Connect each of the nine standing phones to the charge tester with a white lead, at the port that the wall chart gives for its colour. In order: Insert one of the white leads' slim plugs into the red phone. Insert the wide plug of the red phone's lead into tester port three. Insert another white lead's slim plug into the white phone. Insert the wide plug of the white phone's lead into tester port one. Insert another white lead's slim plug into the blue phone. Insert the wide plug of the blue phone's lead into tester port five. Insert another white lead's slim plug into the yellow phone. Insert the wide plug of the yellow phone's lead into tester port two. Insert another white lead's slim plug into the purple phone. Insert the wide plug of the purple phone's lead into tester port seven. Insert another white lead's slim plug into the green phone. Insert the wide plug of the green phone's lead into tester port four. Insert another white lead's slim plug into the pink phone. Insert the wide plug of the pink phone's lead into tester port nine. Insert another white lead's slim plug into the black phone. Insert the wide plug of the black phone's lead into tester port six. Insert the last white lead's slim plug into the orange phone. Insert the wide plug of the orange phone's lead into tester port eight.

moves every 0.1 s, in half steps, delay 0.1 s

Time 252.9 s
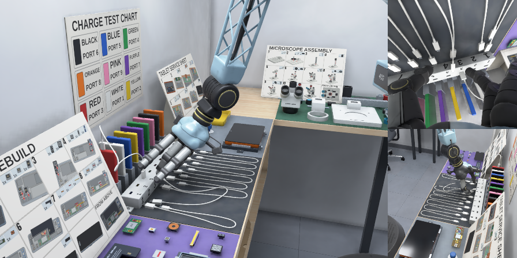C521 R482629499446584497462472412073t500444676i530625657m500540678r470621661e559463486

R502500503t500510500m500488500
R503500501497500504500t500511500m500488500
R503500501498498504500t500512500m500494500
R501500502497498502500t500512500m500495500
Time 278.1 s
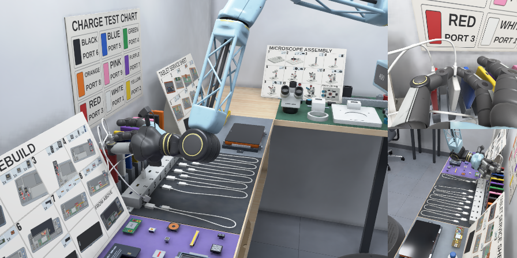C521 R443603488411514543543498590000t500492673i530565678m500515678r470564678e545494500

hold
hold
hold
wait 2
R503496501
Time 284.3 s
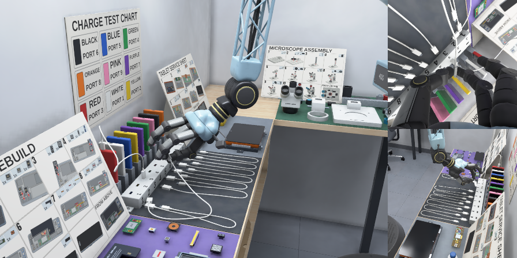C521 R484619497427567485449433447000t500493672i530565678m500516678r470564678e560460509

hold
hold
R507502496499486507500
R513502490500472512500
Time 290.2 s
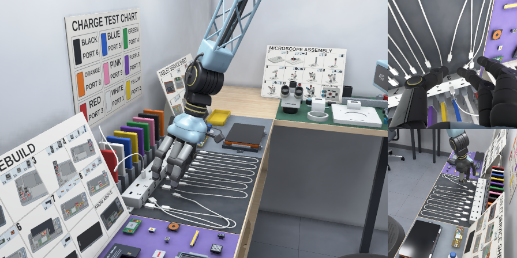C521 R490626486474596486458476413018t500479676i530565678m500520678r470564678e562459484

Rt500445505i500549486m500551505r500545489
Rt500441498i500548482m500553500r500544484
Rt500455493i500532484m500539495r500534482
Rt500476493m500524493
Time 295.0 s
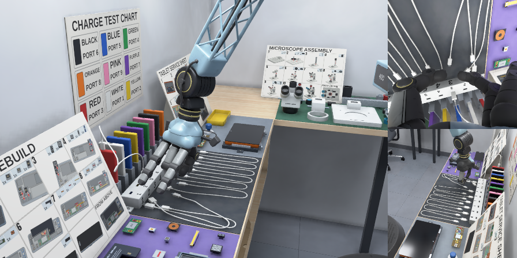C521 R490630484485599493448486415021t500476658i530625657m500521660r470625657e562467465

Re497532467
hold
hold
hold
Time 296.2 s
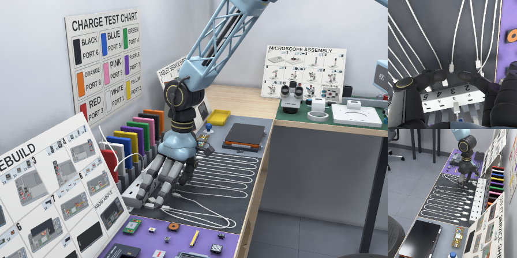C521 R490637483493600499447495416021t500476658i530625657m500521660r470625657e560477455

R499524494502482499500
R498522497502490499500
R497522499e491514508
R500516500e493508508
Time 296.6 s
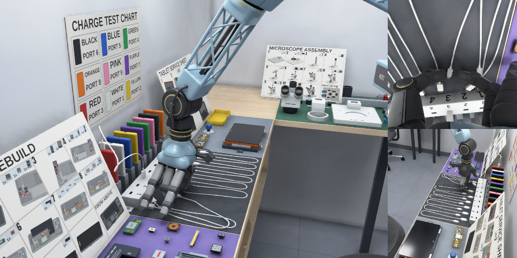C521 R489642482494600499455497411021t500476658i530625657m500521660r470625657e558481455

R501510502
R501506497
R500506496
hold
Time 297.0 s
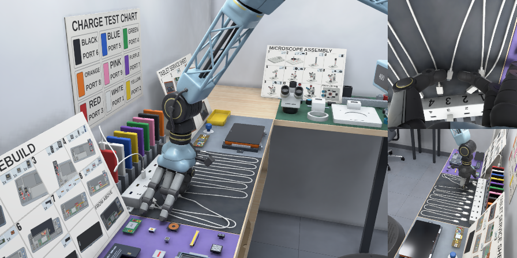C521 R489644482494600499455497411021t500476657i530625657m500521660r470625657e557483456

Rt500501501
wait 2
R501504497t500504501m500497500
Rt500505500m500495500
Rt500505500
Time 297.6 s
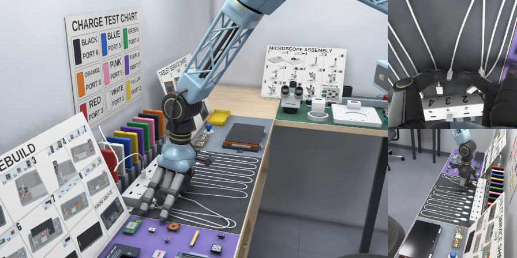C521 R489644482494600500455497411020t500477658i530625657m500520660r470625657e558483456

R498504497m500495500
Rt500504500m500495500
Rm500495500
Rt500504500m500495500
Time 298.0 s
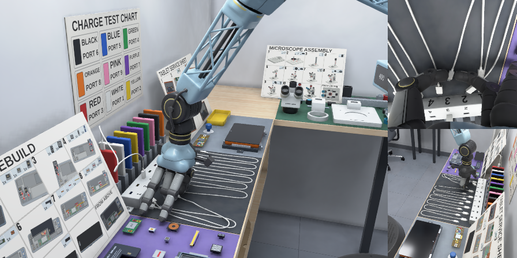C521 R489644482494600500455497411010t500480658i530625657m500514660r470625657e558483456

R502502499t500504500m500495500
Rt500501500m500498499r500499501
Rt500503499i500497502m500494497r500495504
Rt500505498i500493506m500492496r500493506
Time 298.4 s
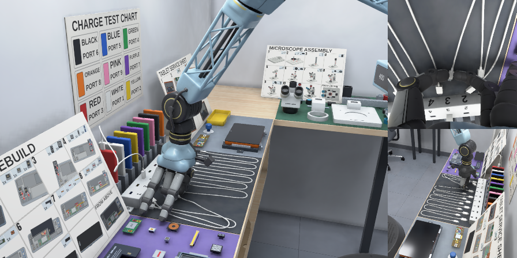C521 R489644482494600499455497411007t500481658i530625657m500512661r470624657e558483456

Rt500504498i500493506m500494497r500493506
R501498497i500492506m500494497r500492506
R501494497i500492506r500492506
R500488500i500493505m500495498r500493505
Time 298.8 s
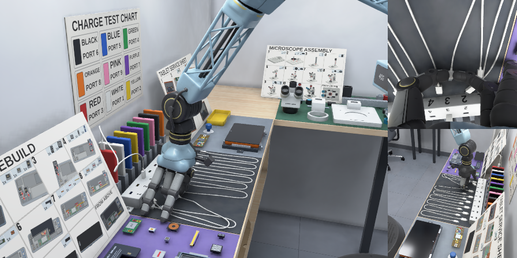C521 R489644482494600499455497411005t500482658i530616664m500510660r470615665e558483456

R501484502i500493505r500494504
R499482503t500504498i500494504m500494497r500495503
R500480500t500505498i500495503m500493496r500495503
R500478500i500495503m500492496r500494504
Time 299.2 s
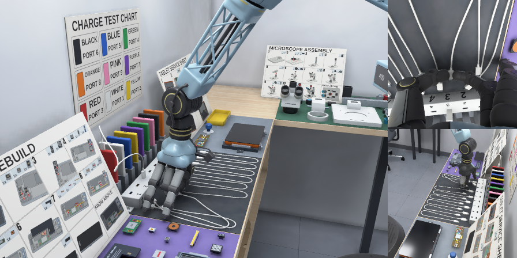C521 R489640482494600499455496411005t500482658i530608670m500510660r470608669e559480455

R500478500t500506498i500494503r500493504
R500486500t500506497i500494503r500494503
Ri500494503r500496502
Ri500494503r500496502
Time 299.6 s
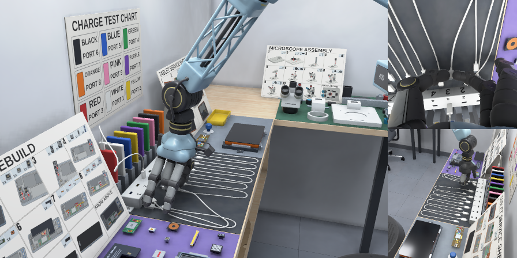C521 R489637482494600499455496411004t500483658i530602673m500510660r470601674e560478455

R500500500i500494503r500495502
hold
hold
hold
hold
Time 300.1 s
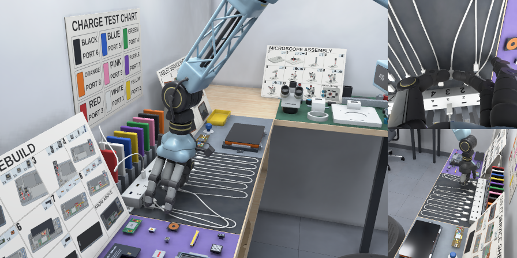C521 R489637482494600499455496411004t500483658i530595676m500510660r470595676e560478455

hold
R499500498
hold
R500500500
hold
R500500500499500503500
R500496500498506513500
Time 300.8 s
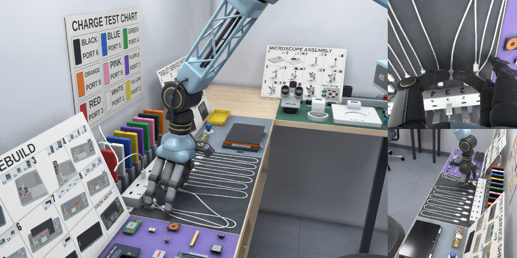C521 R489637482494600499455496411004t500483658i530595676m500510660r470595676e560478455

R501492502498516524500
R501490506499520531500e504446560
R499490507501520530500e496448587
R498492505502516524500
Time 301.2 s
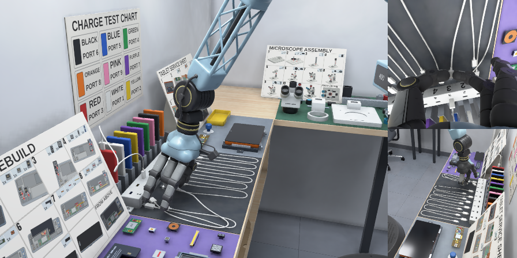C521 R488636482479598499448488415004t500483658i530595676m500510660r470595676e561471462

R498492505503512517500
R501498506502510512500
R498496504501508513500
R492494509503512517500e484502615
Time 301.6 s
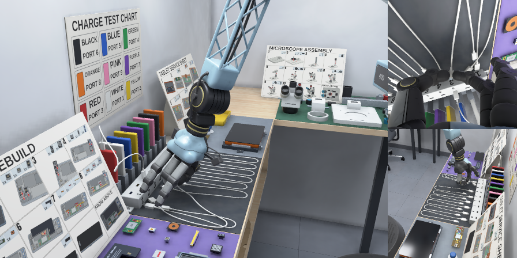C521 R488635483466594504442482421004t500483658i530595676m500510660r470595676e559464481

R485490513505518525500
R483492514507522528500
R476494523509522527500
R468496529511516524500
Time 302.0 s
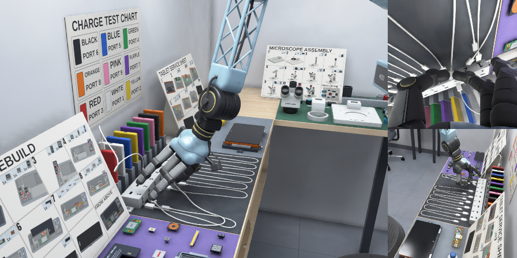C521 R485633486452587513435476428004t500483658i530595676m500510660r470595676e556466501

R463500537513510518500
R459502541510496510500
R463504539506482499500
R473504529502472492500
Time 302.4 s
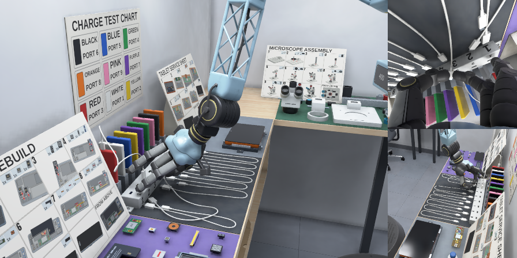C521 R477632494443579523434473430004t500483658i530595676m500510660r470595676e553471503

R482504517499466489500
R491504512498466488500
R494504510499466487500
R498502504500476491500
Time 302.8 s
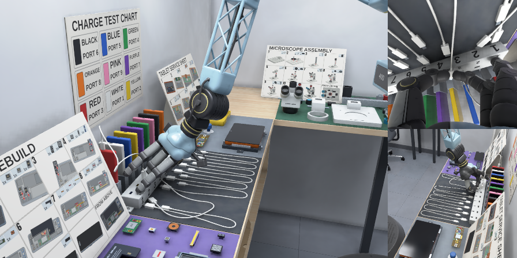C521 R473633498445583511450478416004t500483658i530595676m500510660r470595676e554471511

R501502502500490496500
R506506499
R513512495
R518514495
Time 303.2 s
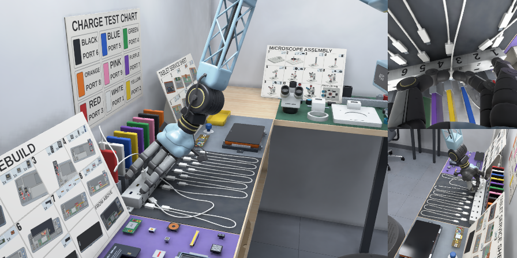C521 R472634498448585505458479412004t500483658i530597676m500510660r470595676e554470514

R516514496
R510510497
hold
hold
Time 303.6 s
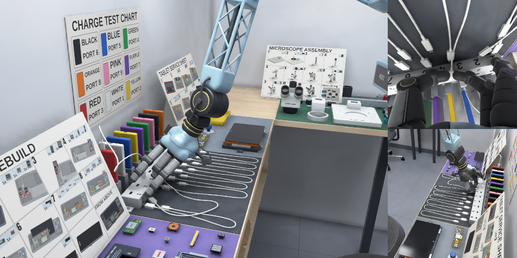C521 R476636498448585505458480411005t500483658i530595676m500511661r470595676e554471515

hold
hold
R498504501
R497508499
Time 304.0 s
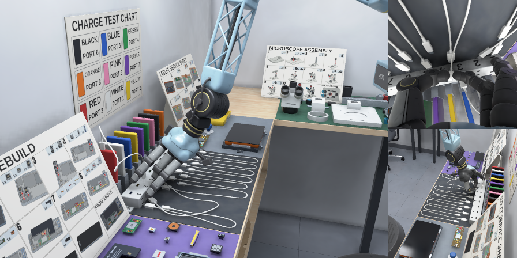C521 R476636498448585505458480411004t500483658i530595676m500511661r470595676e554472515

hold
hold
hold
Rt500503499m500496498
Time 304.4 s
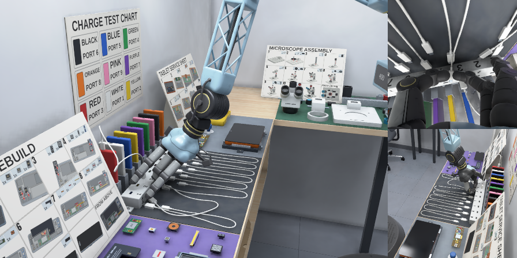C521 R476637497448585505458480411005t500483658i530595676m500510660r470595676e554472515

Rt500500499m500499500
Rt500499500m500501500
hold
Rt500498500m500502500
Rm500502500
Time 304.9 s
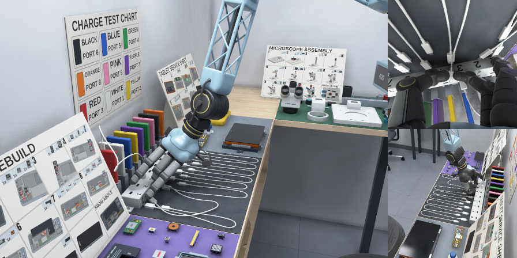C521 R476637497448585505458480411006t500482658i530595676m500511660r470595676e553472515

Rt500494500i500502499m500506500r500502499
Rt500490500i500515492m500512500r500515492
Rt500493500i500519489m500510500r500517491
Rt500497500i500518489m500508500r500516490
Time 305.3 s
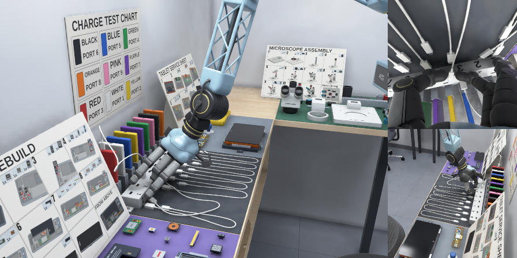C521 R476637498448585505458480411020t500475658i530603673m500519660r470603672e553473515

Rt500501500i500515489m500502500r500515489
Rt500502500i500511491r500513490
Ri500508493m500499500
Ri500505496m500499500r500505496
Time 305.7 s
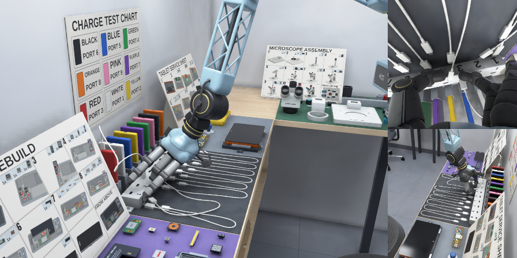C521 R475637498448585505458480411025t500475657i530621660m500523660r470621660e553473515

R503496501
R509488500e507486496
R515476498r500501499e513474495
R521464497e518466499
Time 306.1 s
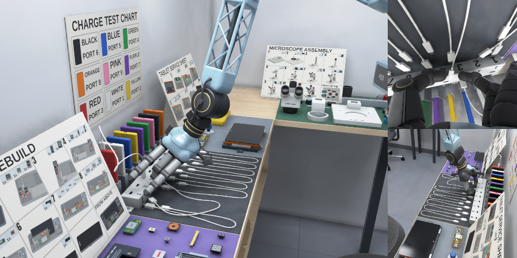C521 R477635498448585505458480411024t500475657i530625657m500522660r470624658e554471515

R520468498e516468500
R510484501e510482497
R503498501e502496496
Re501500497
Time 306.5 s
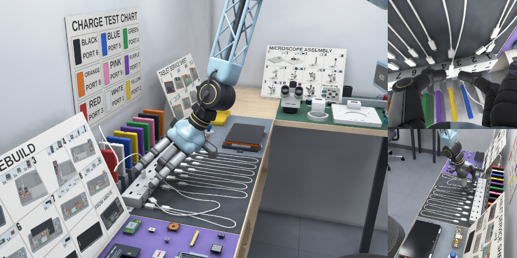C521 R480630497448585505458480411024t500475658i530625657m500522660r470625657e557466515

hold
Rt500498503m500502503
Rt500485513m500516513
Rt500460521m500541520
